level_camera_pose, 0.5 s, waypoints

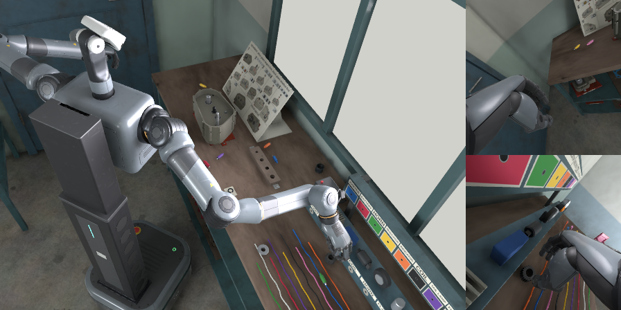R 417 1218 661, 0 100 -1, 54 -1 -84, 42, tips 17 17 123, 26 76 124, 6 76 124, -13 40 67. L -519 1130 1528, 1 100 0, -59 1 -80, 22, tips 17 -27 124, 25 -66 124, 6 -66 125, -13 -40 66. Base. Camera 1303, 4 75 66, 100 -5 0
R604804415500600499554499416042t500500500i500500500m500500500r500500500 L370783632501600500441501420022t500500500i500500500m500500500r500500500 B500500500

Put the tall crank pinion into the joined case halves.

R604819415501600500555499417042 L370783632501600500441501420023t501501499r500500499
